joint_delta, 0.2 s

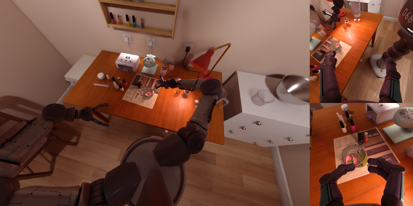R joints 122 61 28 96 135 6 -123, 443 -281 177, 70 35 -62, 44 -90 0, 19, tips 0 -15 84, 8 15 85, -8 15 85. L joints 143 43 42 105 -4 -58 -5, 296 75 344, -16 -76 -63, -92 35 -18, 83, tips 0 50 96, 8 -49 97, -8 -49 97. Torso joints 321. Camera 36 -32 791, 40 -23 -89, -50 -87 0

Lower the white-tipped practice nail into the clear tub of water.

done
